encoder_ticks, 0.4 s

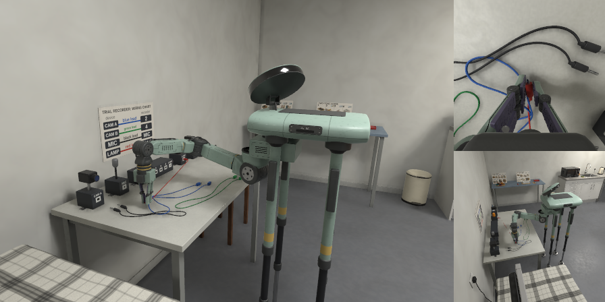R joints 18 100 -81 97 101 -98 -19, 661 272 40, -1 0 -100, 98 17 -1, 13. Torso joints 545. Base. Camera -146 1249 598, 37 -89 -25, -92 -39 2
2248,3181,1132,3155,3198,931,1834,13,545,0,0,2048

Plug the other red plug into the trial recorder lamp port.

2201,3173,1105,3107,3181,949,1828,0,546,0,0,2048
